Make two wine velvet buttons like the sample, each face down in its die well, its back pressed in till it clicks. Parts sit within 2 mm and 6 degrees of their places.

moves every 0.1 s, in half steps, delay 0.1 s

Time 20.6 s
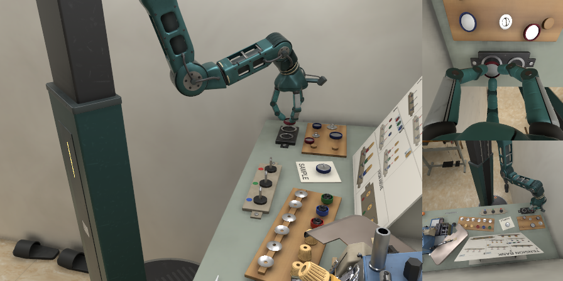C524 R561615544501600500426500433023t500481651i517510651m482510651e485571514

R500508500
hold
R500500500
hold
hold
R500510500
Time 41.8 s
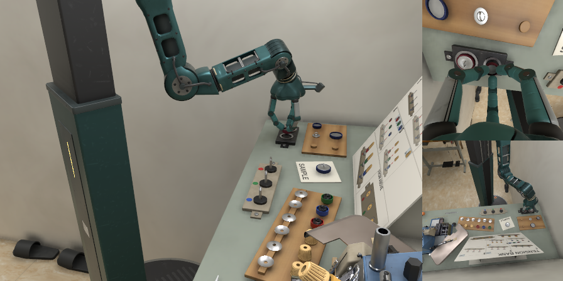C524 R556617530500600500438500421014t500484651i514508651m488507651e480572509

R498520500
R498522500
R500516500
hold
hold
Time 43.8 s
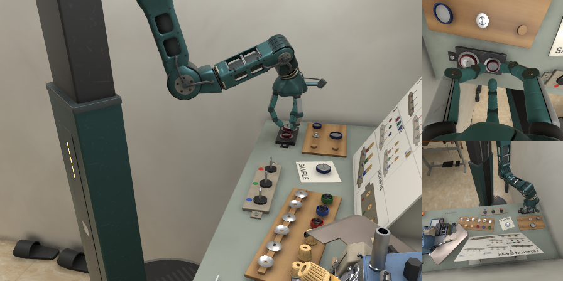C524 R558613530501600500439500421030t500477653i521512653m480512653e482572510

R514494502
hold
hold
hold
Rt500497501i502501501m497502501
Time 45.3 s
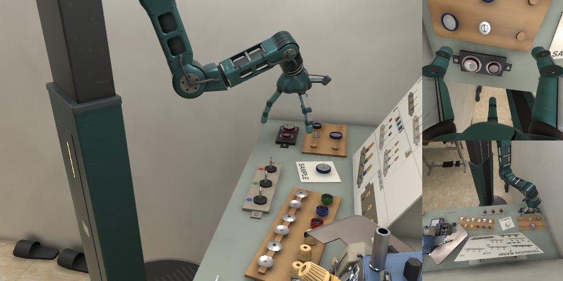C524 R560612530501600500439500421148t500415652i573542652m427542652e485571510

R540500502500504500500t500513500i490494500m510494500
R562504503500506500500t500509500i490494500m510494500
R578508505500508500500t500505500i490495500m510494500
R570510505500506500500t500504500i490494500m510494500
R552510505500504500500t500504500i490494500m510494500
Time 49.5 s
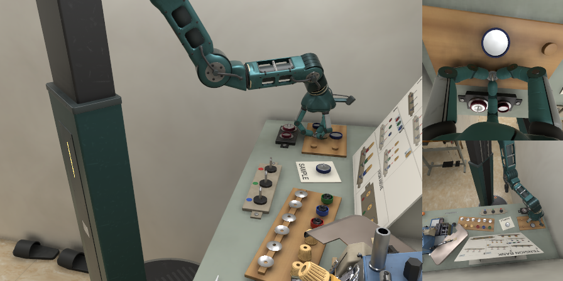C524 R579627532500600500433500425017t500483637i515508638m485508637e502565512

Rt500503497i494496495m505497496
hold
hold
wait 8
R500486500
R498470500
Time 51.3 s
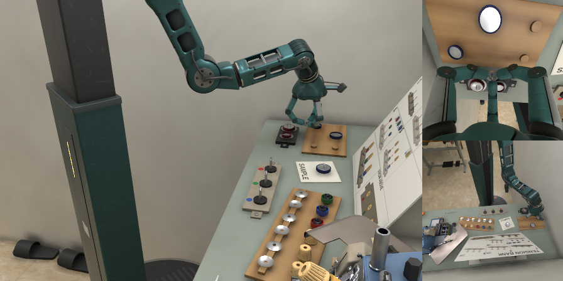C524 R569617531501600500433500425017t500482636i515508637m486508636e494568511

R428508495i493495495
R454516496i493495495
R478520498t500503498i495496496m505497496
R492516500
hold
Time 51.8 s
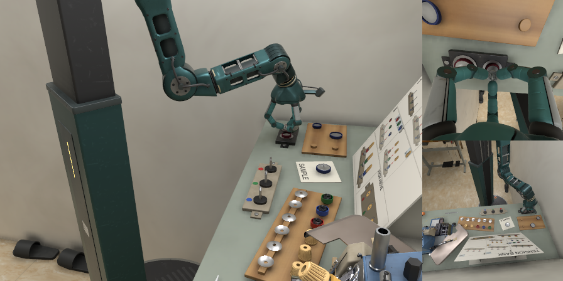C524 R556620530501600500433500425017t500483636i515508637m486508636e479572509

hold
hold
R500508498
R500518498
R500520500
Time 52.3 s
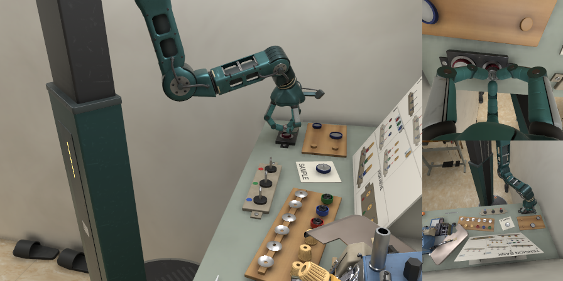C524 R556622530500600500434500425017t500482636i515508637m486508636e479572509

R500516500
R500508500
hold
Rt500504498i494495496m506496495
Ri493495496m507495495
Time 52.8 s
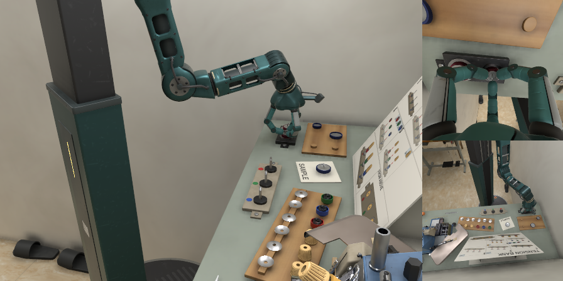C524 R556624530500600500433500425017t500482636i515508636m486508636e479572509

Ri495496497m505496496
Rt500501499i498499499m502499499
R500502500t500499500i501500500m499500500
Rt500498500i501501500m499501500
Rt500497500i502501500m498501500
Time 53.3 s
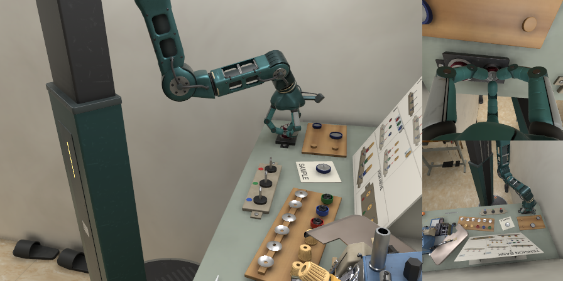C524 R556624530500600500433500425018t500482636i515508636m485508636e479572509

Ri503502500m497502500
Rt500497501
hold
R500498500i501501501
R500492500
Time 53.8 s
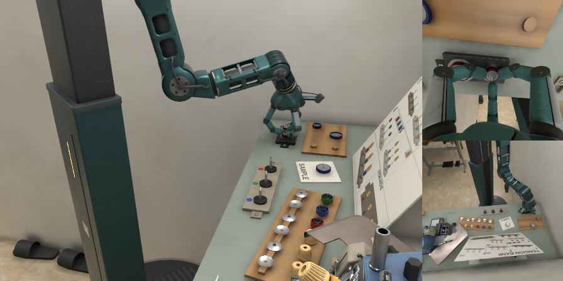C524 R556624530500600500433500425024t500479636i517510636m483510636e479572509

R500484500
R500478502t500501500
R500480502
R502488502
hold
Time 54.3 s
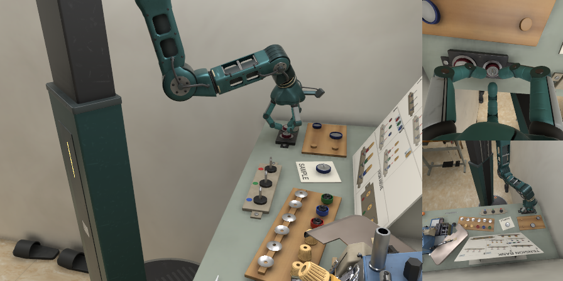C524 R556620530500600500433500425025t500479637i518510637m482510636e479572509

hold
hold
Rt500505500i496497500m504498501
hold
Rt500505500i495497500m504498500
Rt500504500i495497500m505497500
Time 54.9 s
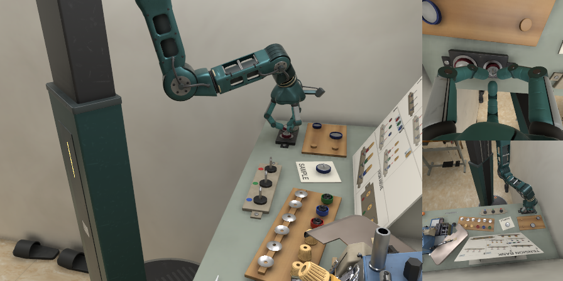C524 R556620530500600500433500425017t500484637i514508637m485508637e479572510

Rt500504500i495497500m505497500
Rt500504500i495497500
Rt500504500i495497500m505497500
Rt500505500i495497500m505497500
Rt500505500i496497500m505497500
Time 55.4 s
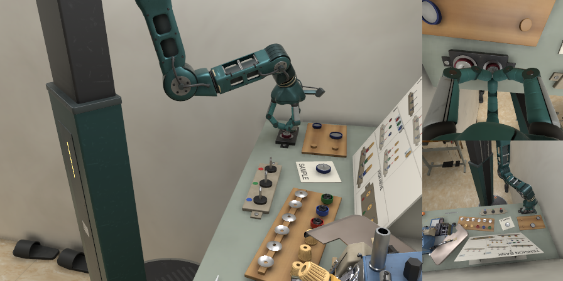C524 R556620530500600500433500425002t500490637i507504637m492505637e479572509

Rt500505500i497498499
R500502500t500502498i495497497m504497497
R500504498t500503497i494497496m505497496
R498510498m506497496
R498514500
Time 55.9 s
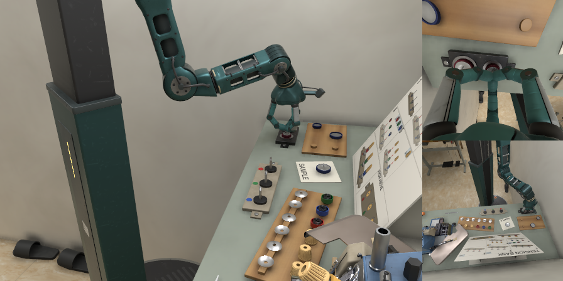C524 R556621530500600500433500425000t500492637i507504638m493504638e479572509

R498518500
R498524500
R496528500
R496534500
R496536500
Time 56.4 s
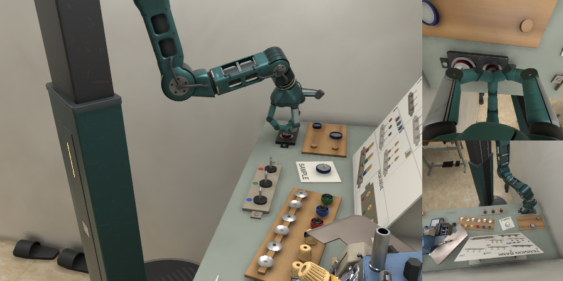C524 R556622530502600500433502425000t500493635i506504636m493504636e479572509

Rt500502500m505497499
R496528502t500504499i493496497m507496497
R498518502t500506498i490494495m509495496
R498508502
R498500502
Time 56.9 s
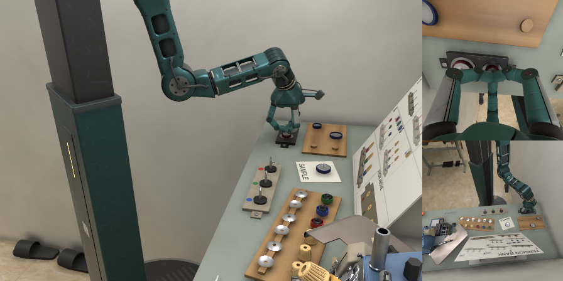C524 R556622530501600500433501425000t500493635i506504636m493504636e479572509

R498496502m509495495
hold
hold
R500498500
Rt500502499i495497497m505497497
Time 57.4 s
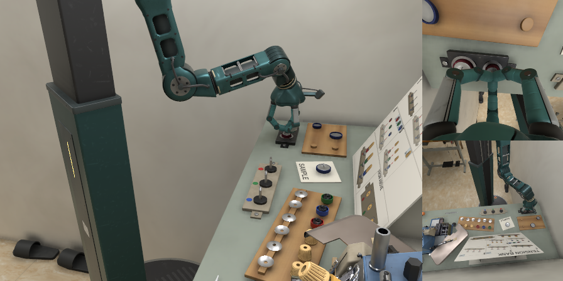C524 R556621530500600500433500425000t500493636i506503638m494504637e479572509

Rt500499499i498499497m502499498
Rt500489501i508504499m492504499
Rt500480500i518510499m482510499
Rt500478500i520512500m480512500
Ri515509500
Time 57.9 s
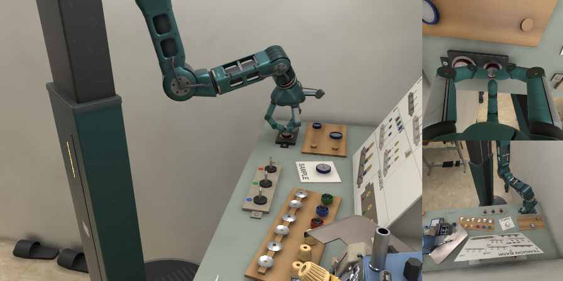C524 R556621530500600500433500425024t500478637i516509637m483510636e479572509

hold
Rt500499500m498501500
hold
R500492500500500498500
R500482500502498496500
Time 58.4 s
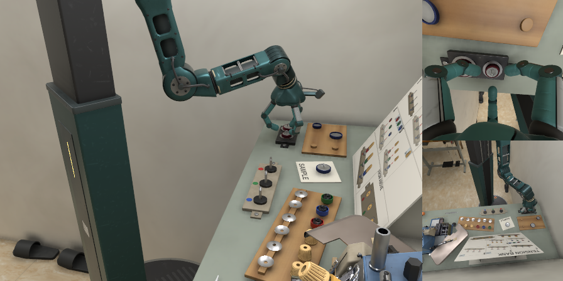C524 R556621530500600500433500425047t500468637i527516637m473516637e479572509

R496470498504496490500
R494456498504496482500
R488446498504496474500
R480438496506494470500
R474440494506492468500
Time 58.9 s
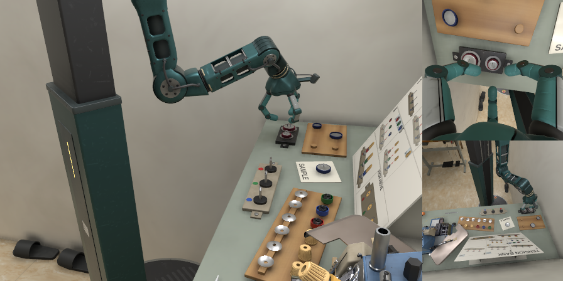C524 R555610530516599503437513423046t500468637i528516637m473516637e473573509

R472450492506494470500
R474462492506494472500
R480474494506494476500
R488486498504496484500
hold
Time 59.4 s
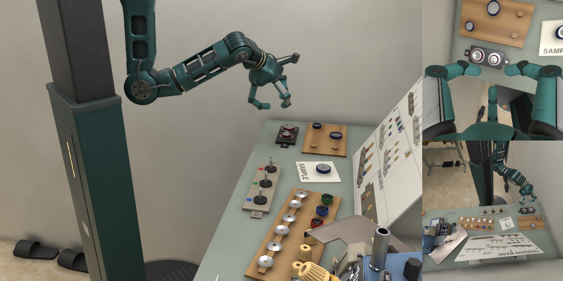C524 R549599528540591510447532421046t500468637i528516637m473516637e455573507

R500500500
hold
hold
hold
hold
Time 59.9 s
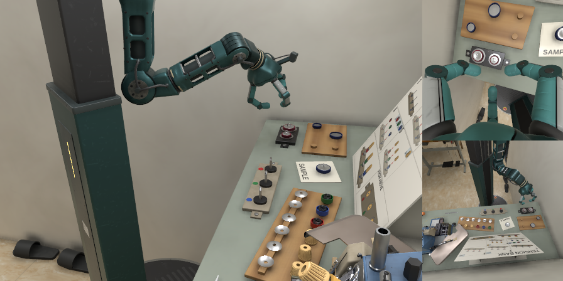C524 R549598528541591510448533421046t500468637i528516637m473516637e453573507

hold
hold
hold
hold
hold
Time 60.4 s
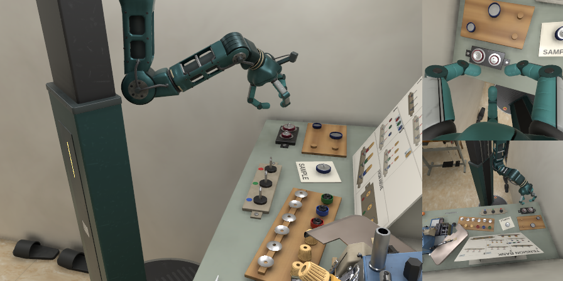C524 R549598528541591510448532421046t500468637i528516637m473516637e453573507

done
